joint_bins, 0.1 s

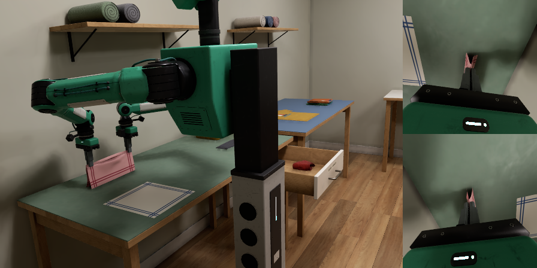R joints 66 24 -78 81 67 -88 -33, 648 -104 915, 1 0 -100, -100 4 -1, 2. L joints 86 24 -110 80 90 -68 -36, 653 128 912, -1 1 -100, 100 -3 -1, 2. Torso joints 734. Base. Camera -652 1056 1387, 57 -79 -24, -82 -58 -6

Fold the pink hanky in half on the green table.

131 134 131 129 132 124 122 11 130 121 132 124 130 123 131 12 128 128 128 128
